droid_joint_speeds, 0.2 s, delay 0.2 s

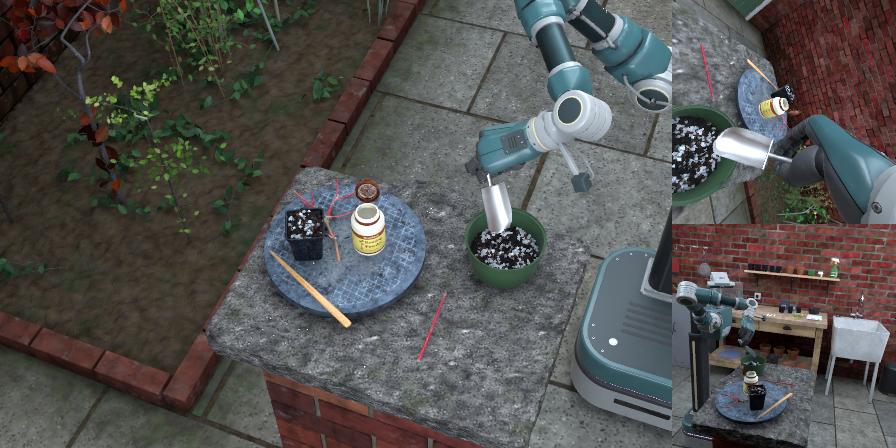R joints -6 130 17 121 -94 100 -99, 386 -396 182, -30 -33 -89, 60 -79 9, 5, tips 15 36 124, 23 55 126, 6 56 125, -10 43 56, -22 42 51. Torso joints 541. Camera 1463 -123 1416, -55 -30 -78, -40 91 -7

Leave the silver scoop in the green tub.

[-0.03, 0.04, 0.02, 0.00, 0.02, 0.01, 0.05, 1.00, 0.000, 0.000, 0.000, 0.000, 0.000, 0.000, 0.000, 0.000, 0.000, 0.000, 0.000, 0.000, 0.000, 0.000, 0.000, 0.000]
